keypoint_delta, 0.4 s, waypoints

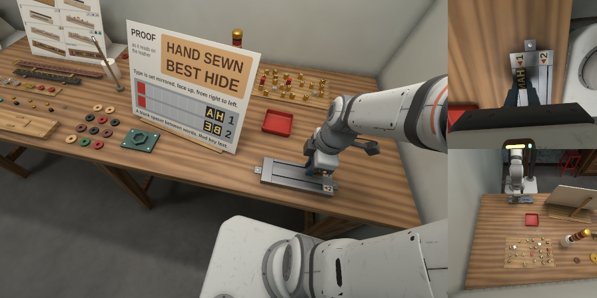R 253 506 275, 0 100 0, -23 0 -97, 17. Base. Camera 541, 0 83 56, 100 0 0

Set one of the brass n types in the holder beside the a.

R501500500504500514496500485
